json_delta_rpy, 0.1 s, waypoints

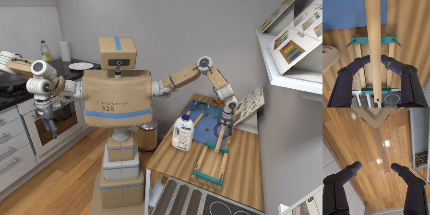R 294 -311 257, 1 0 -100, 80 61 0, 62, tips 0 -40 146, 0 39 147. L 274 608 147, 0 0 -100, 57 82 0, 15, tips 0 15 145, 0 -16 146. Base. Camera 1078 39 837, -85 19 -50, 18 98 7

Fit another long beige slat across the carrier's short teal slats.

{"right": {"position": {"x": 0.5, "y": -0.6, "z": -0.3}, "rotation": {"roll": 0.1, "pitch": 0.1, "yaw": 0.0}, "grip": 0.50, "thumb": {"thumb_x": 0.0, "thumb_y": 0.1, "thumb_z": 0.0}, "index": {"index_x": 0.0, "index_y": 0.6, "index_z": 0.1}}, "left": {"position": {"x": 110.1, "y": -43.4, "z": 16.0}, "rotation": {"roll": -0.1, "pitch": -0.3, "yaw": -0.8}, "grip": 0.00, "thumb": {"thumb_x": 0.0, "thumb_y": -30.4, "thumb_z": -19.0}, "index": {"index_x": 0.0, "index_y": 45.6, "index_z": -32.3}}, "base": {"forward": 0.0, "left": 0.2, "turn_left": 0.0}}
